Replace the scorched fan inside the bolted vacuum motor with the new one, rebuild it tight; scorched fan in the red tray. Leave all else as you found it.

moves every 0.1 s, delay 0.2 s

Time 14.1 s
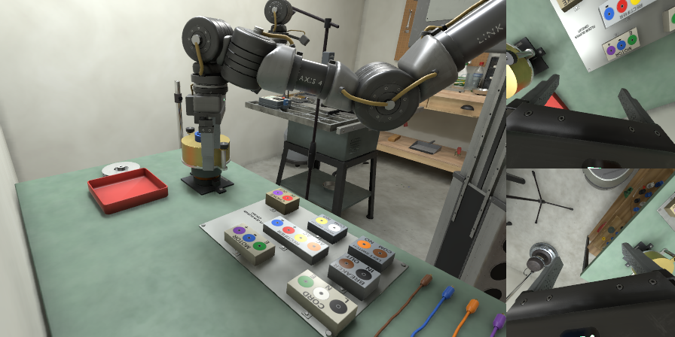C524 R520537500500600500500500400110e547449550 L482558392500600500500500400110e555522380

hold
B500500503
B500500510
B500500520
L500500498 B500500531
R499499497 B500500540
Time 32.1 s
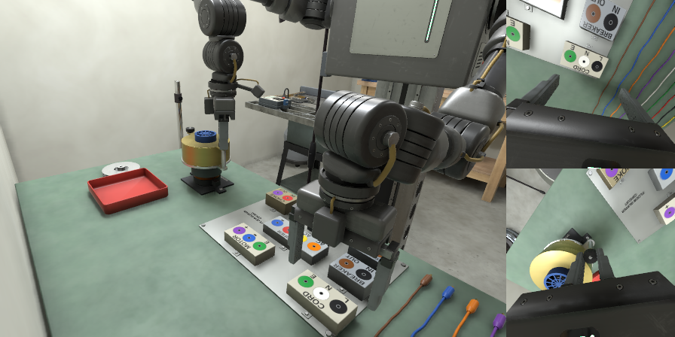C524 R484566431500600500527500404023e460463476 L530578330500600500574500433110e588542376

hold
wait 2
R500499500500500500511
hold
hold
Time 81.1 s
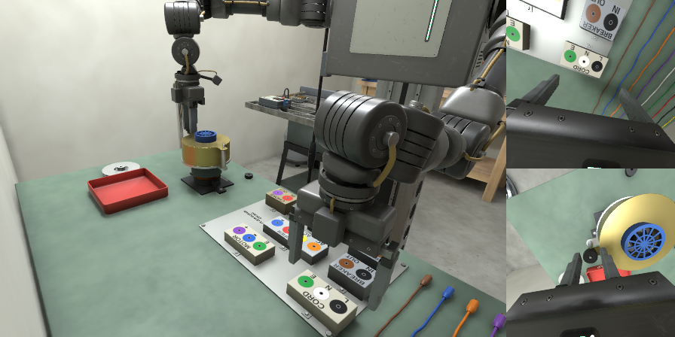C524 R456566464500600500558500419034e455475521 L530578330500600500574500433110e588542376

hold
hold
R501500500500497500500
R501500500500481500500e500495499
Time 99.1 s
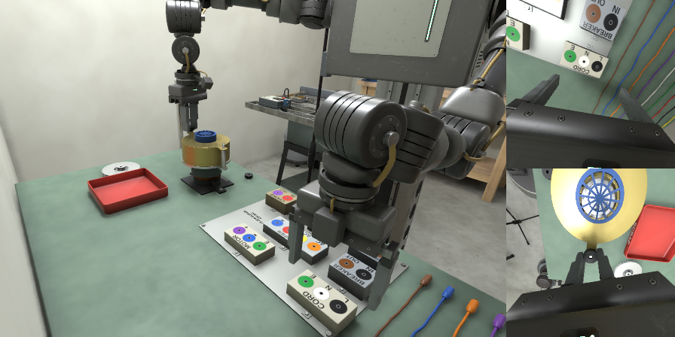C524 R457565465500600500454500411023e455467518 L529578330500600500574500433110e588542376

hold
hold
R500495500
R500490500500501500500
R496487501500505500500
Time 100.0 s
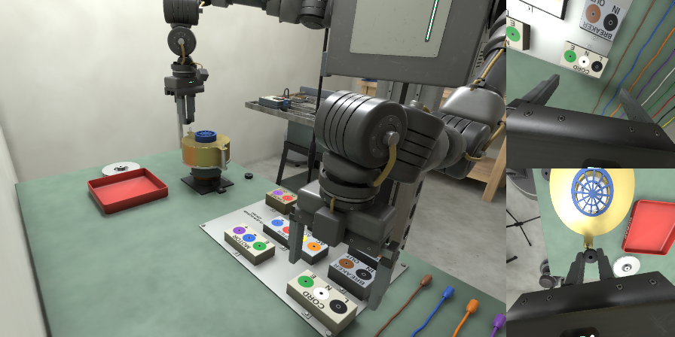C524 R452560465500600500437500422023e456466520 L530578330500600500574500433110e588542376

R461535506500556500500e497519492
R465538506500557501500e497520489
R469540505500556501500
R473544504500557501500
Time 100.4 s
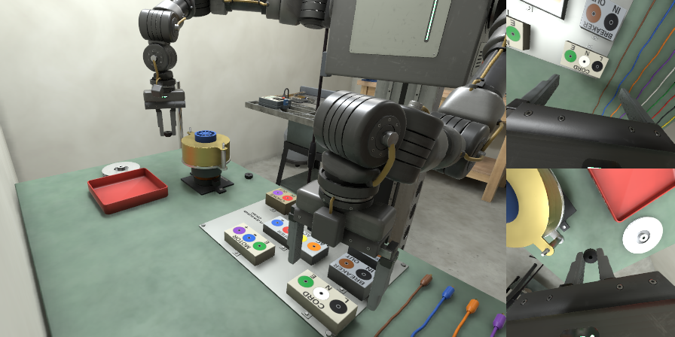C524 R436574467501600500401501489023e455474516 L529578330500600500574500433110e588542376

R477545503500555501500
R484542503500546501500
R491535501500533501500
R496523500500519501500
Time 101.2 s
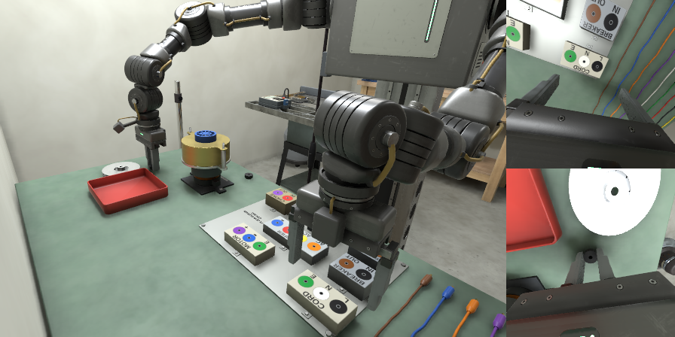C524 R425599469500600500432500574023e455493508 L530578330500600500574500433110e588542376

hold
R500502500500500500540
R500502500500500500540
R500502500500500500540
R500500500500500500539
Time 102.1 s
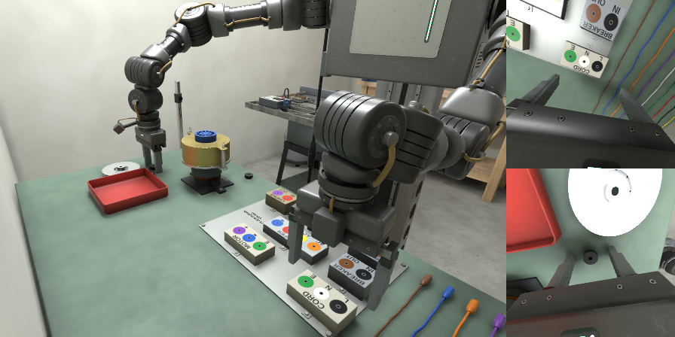C524 R425600469500600500433500574073e455493508 L530578330500600500574500433110e588542376

R500499500
R500494500
R500487500
R501474499
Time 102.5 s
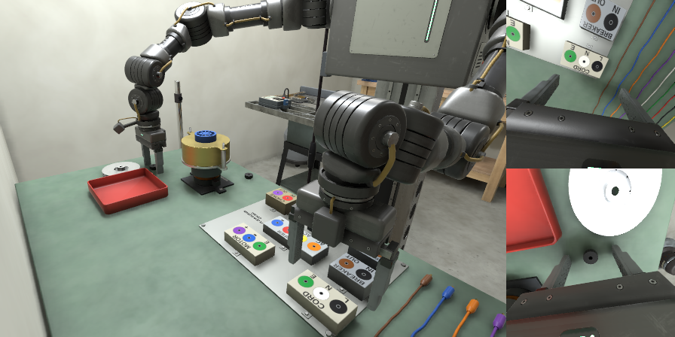C524 R425599469501600500433500574076e455492508 L529578330500600500574500433110e588542376

R504462498500502500500
R510452495500505500500
R518449492500507500500
R527451487500510500500e500474511
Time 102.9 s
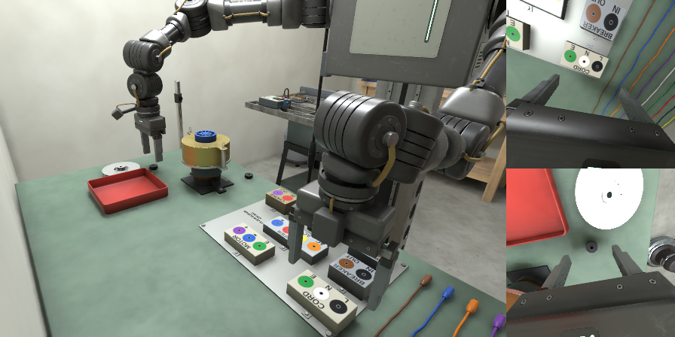C524 R427584468500600500435500576076e454484513 L529578330500600500574500433110e588542376

R534457484500513500500e500476505 Le499499500
R540463481500516499500e501476497
R545470478500518499500e500477491
R549478477501517499500e500478482
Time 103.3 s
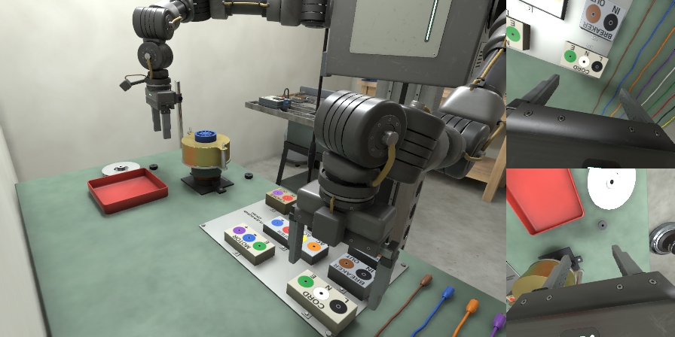C524 R440565462499600499450500587076e455474517 L530578330500600500574500433110e588542376

R551485476501515499500
R550494477500511499500
R546502478500508499500
R534512484500505499500
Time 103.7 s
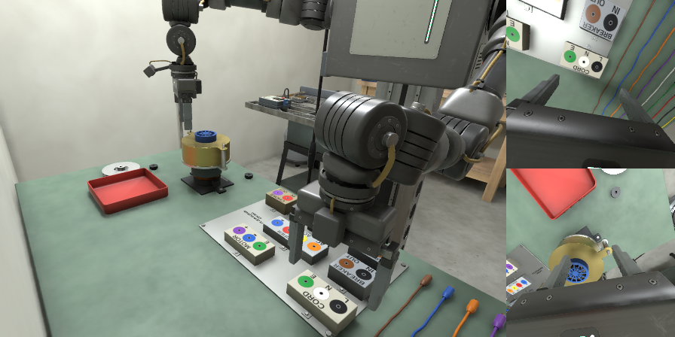C524 R460558452499600500470500595076e455468509 L530578330500600500574500433110e588542376

R518518491500503499500
R507517497
R502513500
hold
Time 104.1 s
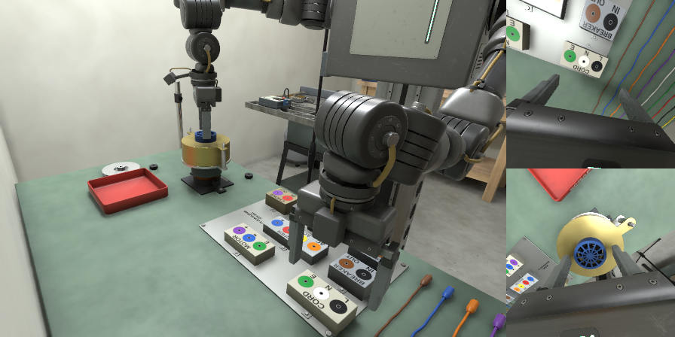C524 R470564448500600500475500597076e454471501 L530578330500600500574500433110e588542376

R500501500
hold
hold
R500500500500500500494
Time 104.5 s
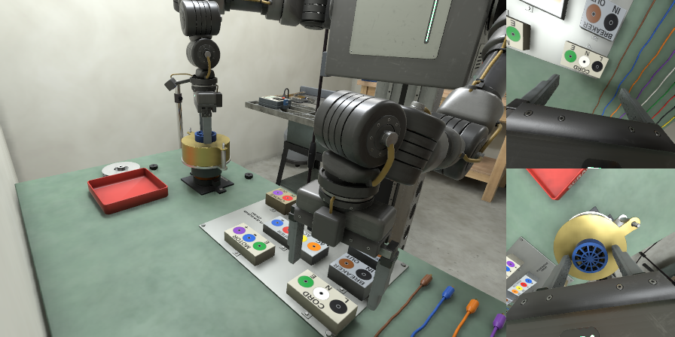C524 R470566448500600500475500597076e454472501 L530578330500600500574500433110e588542376

hold
R500500500500500500494
hold
R501500500500500500494
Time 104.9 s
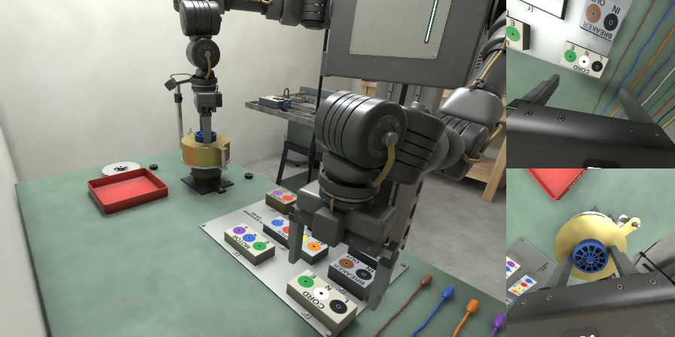C524 R470566448500600500475500597066e454472501 L529578330500600500574500433110e588542376

hold
R500500500500500500494
hold
R500499500
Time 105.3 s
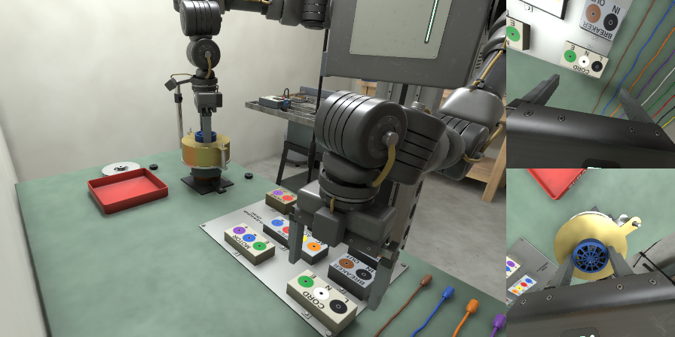C524 R470566448500600500475500597059e454473501 L530578330500600500574500433110e588542376

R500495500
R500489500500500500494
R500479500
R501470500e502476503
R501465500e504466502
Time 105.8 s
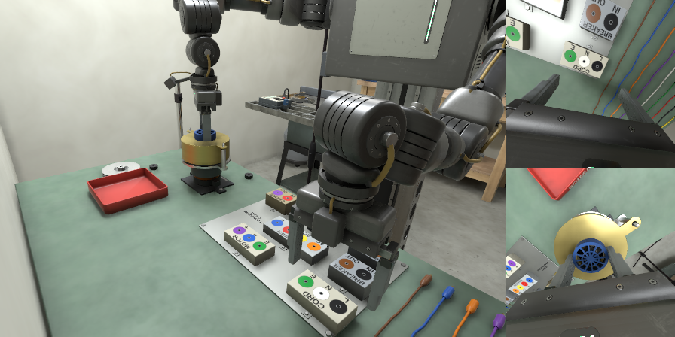C524 R470563448501600500475500597058e454470502 L529578330500600500574500433110e588542376

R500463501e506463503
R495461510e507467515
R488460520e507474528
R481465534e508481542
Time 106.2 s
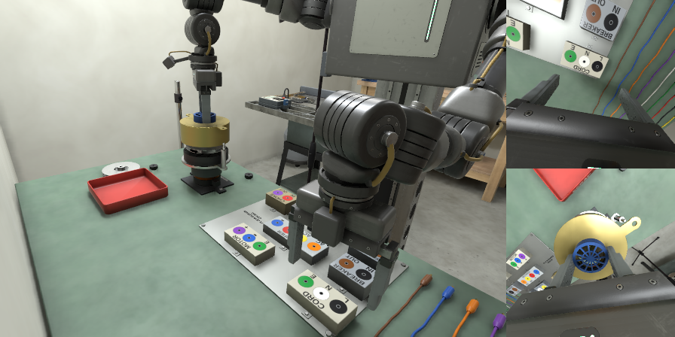C524 R470549449500600500475500597058e457456505 L530578330500600500574500433110e588542376

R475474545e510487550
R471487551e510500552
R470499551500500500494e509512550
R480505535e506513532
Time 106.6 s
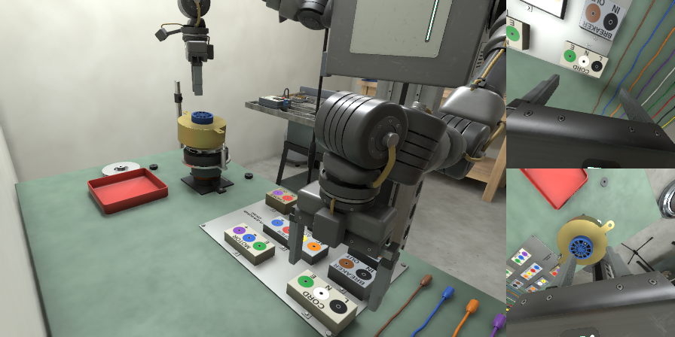C524 R461535464500600499475501597052e460451525 L530578330500600500574500433110e588542376

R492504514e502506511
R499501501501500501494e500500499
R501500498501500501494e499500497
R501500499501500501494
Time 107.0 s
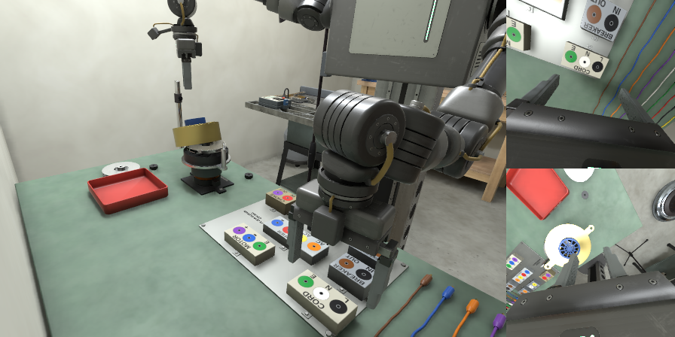C524 R454536476501600499475501597044e462454534 L529578330500600500574500433110e588542376

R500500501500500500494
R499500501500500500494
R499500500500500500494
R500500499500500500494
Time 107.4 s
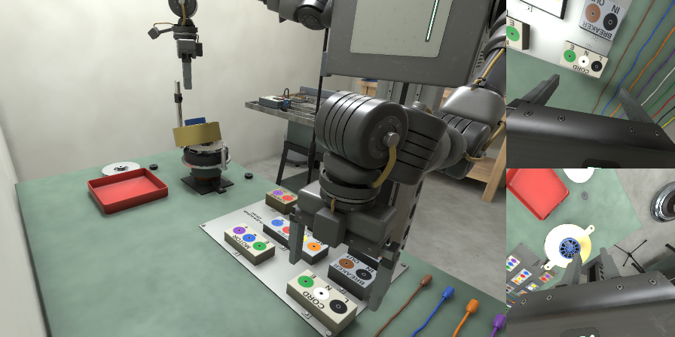C524 R454536476500600500475500597032e461454534 L530578330500600500574500433110e588542376

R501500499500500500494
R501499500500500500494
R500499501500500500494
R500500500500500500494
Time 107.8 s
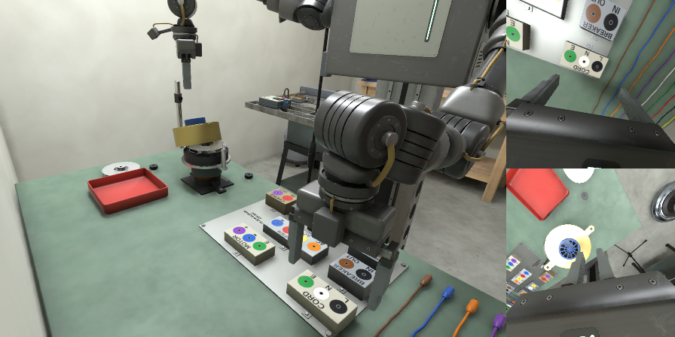C524 R454536475500600500475500597020e461454534 L530578330500600500574500433110e588542376

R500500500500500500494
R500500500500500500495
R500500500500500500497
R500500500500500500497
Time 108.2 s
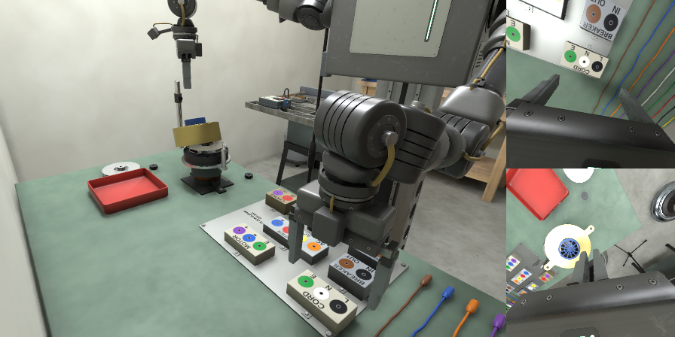C524 R454536476500600500475500597008e461454534 L529578330500600500574500433110e588542376

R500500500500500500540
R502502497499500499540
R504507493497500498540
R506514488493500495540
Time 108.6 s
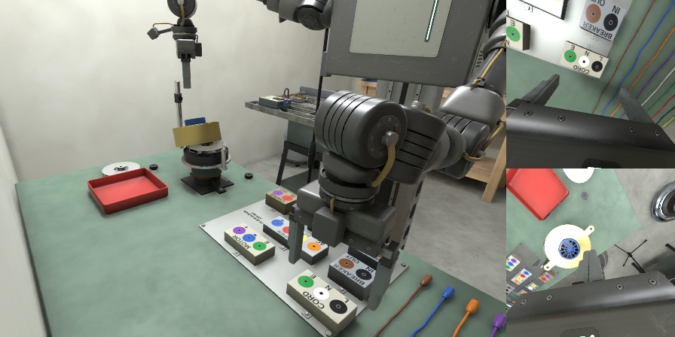C524 R454537475500600500475500597000e461455534 L530578330500600500574500433110e588542376

R508520482489500493540
R509523480488500492540
R510524479487500491533
R509521481489500492500e499520506
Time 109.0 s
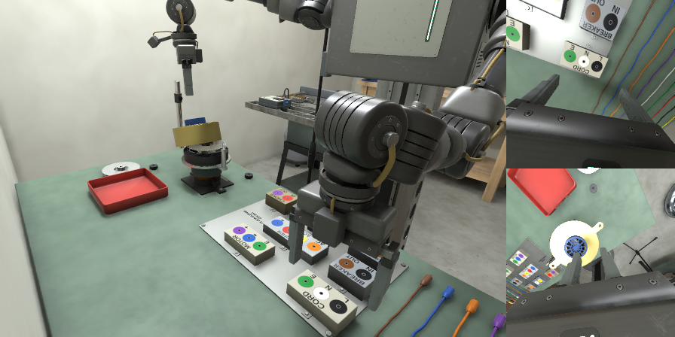C524 R457543469508599489475513596045e461461536 L530578330500600500574500433110e588542376

R507515486492500494500e499517505
R504508492495500497500
hold
hold
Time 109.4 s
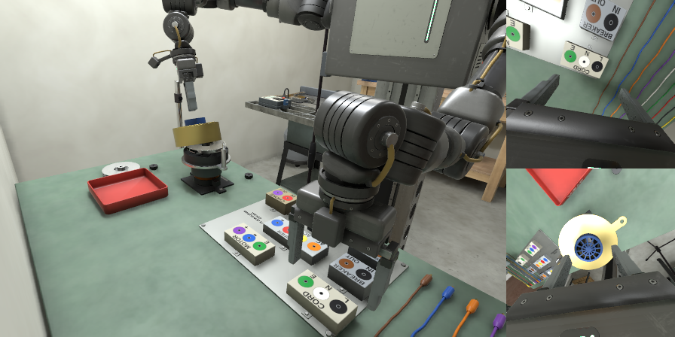C524 R460551463518595476477528593075e460467537 L529578330500600500574500433110e588542376

hold
R500501499
R501505498
R502509497
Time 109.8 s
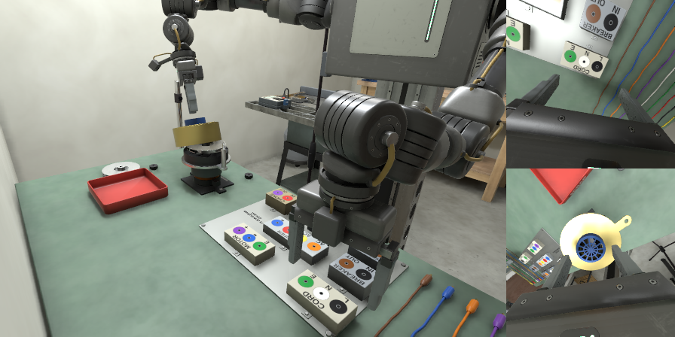C524 R460551462519595475477529593075e460467537 L530578330500600500574500433110e588542376

R503513496
R504516496
R503514496
R502509498
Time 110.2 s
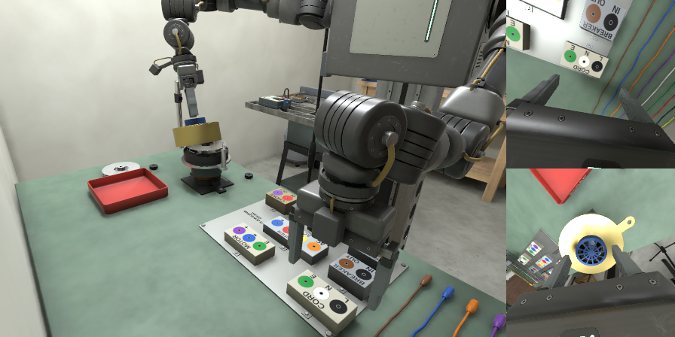C524 R461556461519595475477529593075e459469535 L530578330500600500574500433110e588542376

R501504499
hold
hold
R500499500
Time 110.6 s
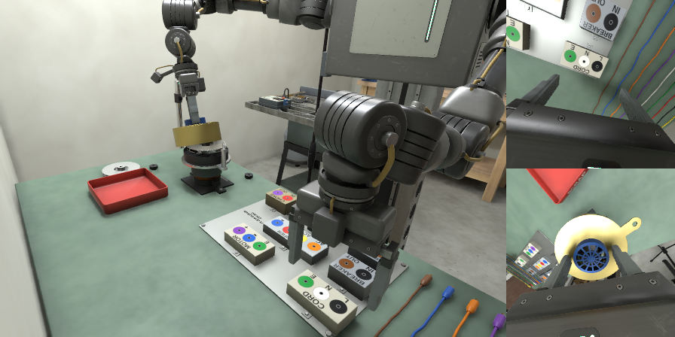C524 R462559460519595475477529593075e459470534 L530578330500600500574500433110e588542376

hold
hold
R500500500500500500494
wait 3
R500500500500500500494
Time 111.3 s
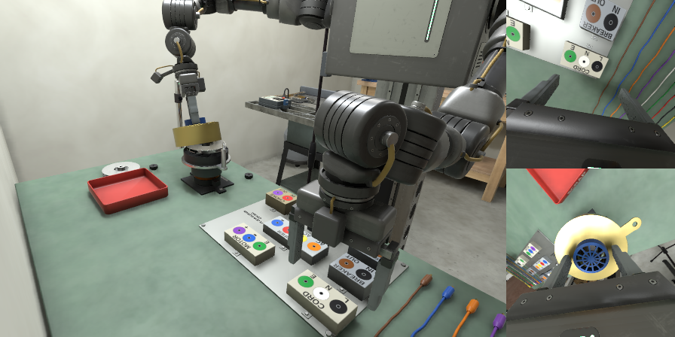C524 R461559460519595475477529593069e459470534 L530578330500600500574500433110e588542376

hold
R501500500500500500494
hold
R501499500500500500494
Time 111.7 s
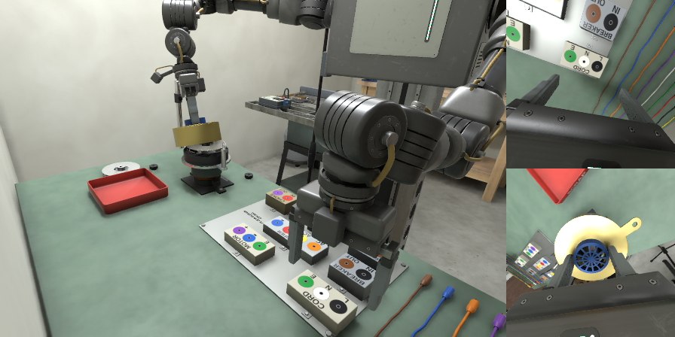C524 R461559460519595475477529593059e459470534 L530578330500600500574500433110e588542376

hold
R500498500500500500494
R500495500
R500490500
R501486500
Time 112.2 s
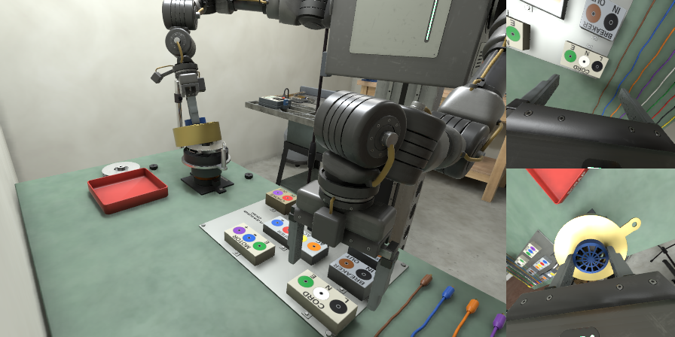C524 R461559460519595475477529593058e459470534 L529578330500600500574500433110e588542376

R500483500502500502500
R499482502507500505500
R498483504512500508500e496479478
R497484504514500510500e496475470
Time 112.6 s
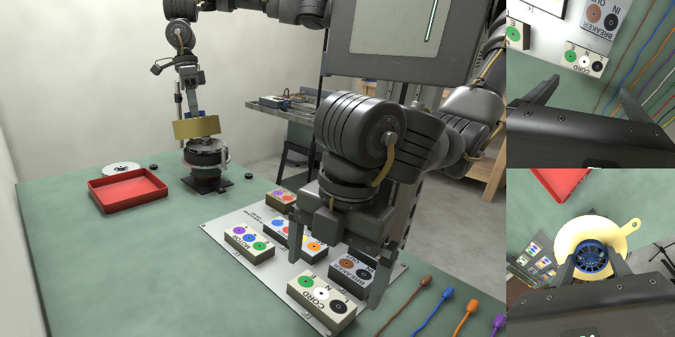C524 R461553461515597479477524594058e459467533 L529578330500600500574500433110e588542376

R497485503513500510500e497477470
R498488503511500507500e497486475
R499492503507500505500e499490483
hold
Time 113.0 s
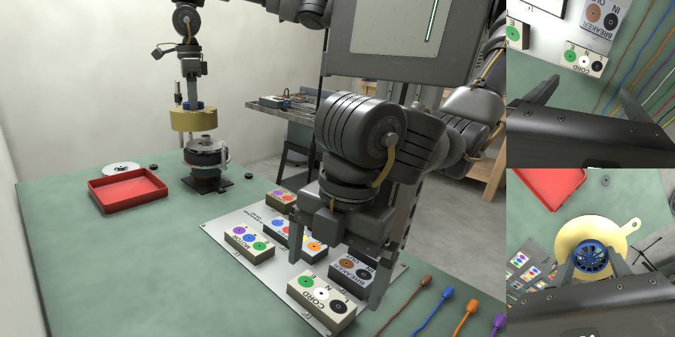C524 R460547462502600497475503597058e458458522 L530578330500600500574500433110e588542376

hold
hold
hold
hold
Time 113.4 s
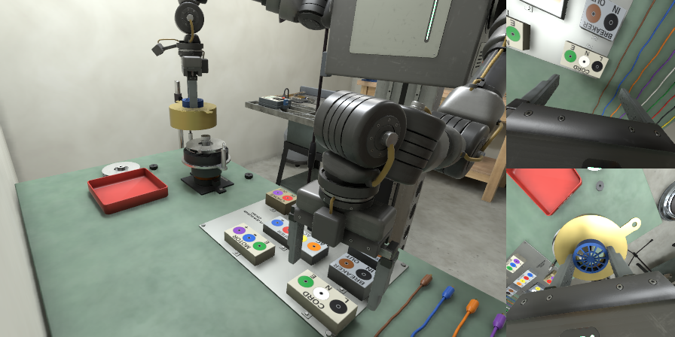C524 R460546463500600499475501597058e458457520 L529578330500600500574500433110e588542376

hold
hold
R501499500
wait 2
R500494501
R498490504
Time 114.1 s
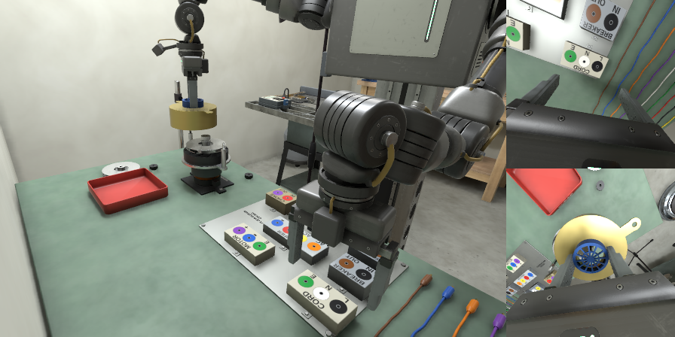C524 R460546463500600499475501597058e458457520 L529578330500600500574500433110e588542376

R493485514
R487485526
R480494539
R476509547501500500500
